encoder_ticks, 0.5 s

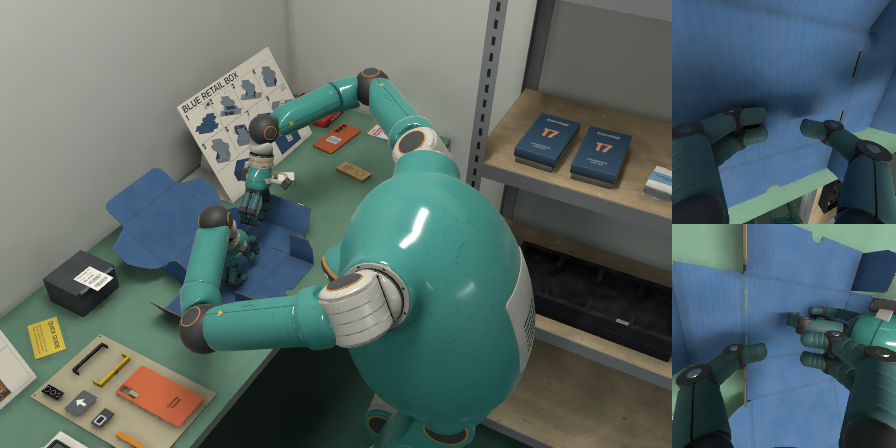R joints 79 77 -64 113 -78 67 140, 447 -191 101, 0 37 -93, 0 93 37, 32, tips 0 -26 130, 12 24 131, -12 24 130. L joints 79 21 -60 85 -107 76 -29, 446 -119 14, -6 -39 -92, -18 -90 39, 32, tips 0 25 130, 12 -24 131, -12 -24 131. Torso joints 445. Base. Camera -188 1023 1201, 26 -73 -63, -95 -33 -1
2951,2928,1324,3328,1163,2807,3644,32,0,-26,130,12,24,131,-12,24,130,2945,2287,1369,3012,827,2909,1721,32,0,25,130,12,-24,131,-12,-24,131,445,0,0,2048

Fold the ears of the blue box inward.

2890,3010,1329,3574,1136,2746,3802,32,0,-26,131,12,25,131,-12,24,131,2928,2288,1370,3005,827,2887,1702,33,0,26,130,12,-27,132,-12,-25,132,444,0,0,2048
